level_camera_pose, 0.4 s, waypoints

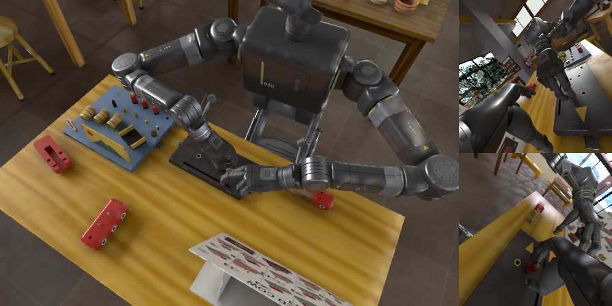R -11 863 531, 1 100 -4, 86 -3 -51, 37, tips 15 21 124, 24 72 125, 6 73 125, -10 42 59, -21 39 53. L 48 820 430, -43 90 5, 90 43 -10, 96, tips 15 12 123, 23 -106 124, 6 -106 125, -10 -40 66, -21 -39 60. Base. Camera 900, 1 83 55, 100 -1 0
R497716383501600496586497449037t500500500i500500500m500500500r500500500l500500500 L512705358457590505590543490096t500500500i500500500m500500500r500500500l500500500 B500500500

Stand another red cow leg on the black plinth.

R492703388500600497578498438042t500497500i500503500m501502500r500499506l501500504 Li499500500l500500501
